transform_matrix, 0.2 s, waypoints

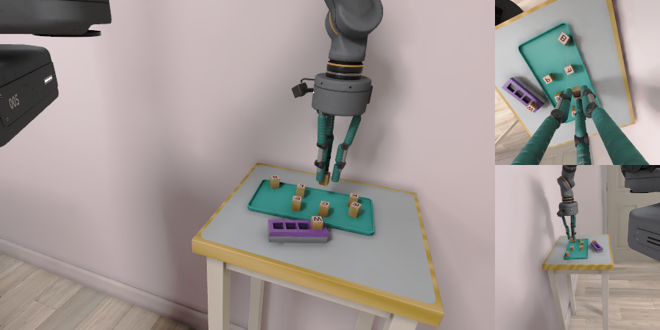R 639 97 71, 0 1 -100, 25 97 1, 21. Base. Camera 311 -416 361, 26 86 -43, 96 -27 4
matrix: -0.969 0.249 0.004 0.639 0.249 0.969 0.006 0.097 -0.002 0.007 -1.000 0.071; gripper: 0.021
base: 0.000 0.000 0.000

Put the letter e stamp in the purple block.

matrix: -0.862 0.506 -0.007 0.629 0.506 0.862 0.003 0.086 0.007 -0.001 -1.000 0.080; gripper: 0.012
